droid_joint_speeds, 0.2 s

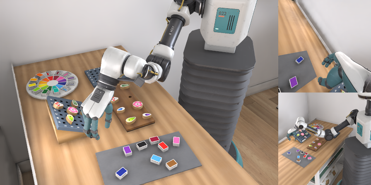R joints 53 10 78 -1 -89 13, 657 -340 123, 0 0 -100, 95 -32 0, 41, tips 15 19 124, 24 75 125, 6 75 125, -10 40 66, -22 38 59. Torso joints 274. Base. Camera 1206 -68 703, -78 -21 -58, -27 96 1

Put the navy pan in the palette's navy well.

[0.30, -0.54, -0.75, -0.72, 0.37, 0.44, 0.57, 0.000, 0.000, 0.000, 0.000, 0.000, 0.000, 0.000, 0.000, 0.000, 0.000, 0.000, 0.000, 0.000, 0.000, 0.000, 0.000, 0.000, 0.000, 0.00]
